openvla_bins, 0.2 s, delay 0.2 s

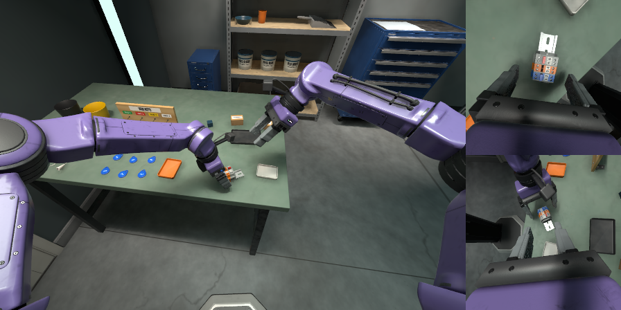R 75 -58 569, -62 61 50, -17 -72 67, 44. L -41 69 667, 28 56 78, 40 67 -62, 94. Camera 577, 0 -68 -73

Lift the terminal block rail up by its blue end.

128 128 128 128 128 128 120 128 129 129 127 128 126 146
